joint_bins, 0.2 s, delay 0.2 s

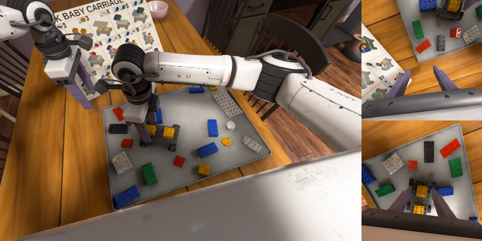R joints 69 9 -80 88 -111 95 9, 430 15 816, 0 0 -100, 92 -40 0, 65. L joints 95 26 -107 65 -79 78 -58, 583 196 862, 0 0 -100, -100 9 0, 74. Torso joints 336. Base. Head -14 57. Camera 138 -17 1291, 53 -13 -84, -24 -97 0

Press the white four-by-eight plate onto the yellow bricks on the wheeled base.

131 145 136 140 134 134 139 152 127 126 128 127 129 128 129 147 128 128 128 128 128 128
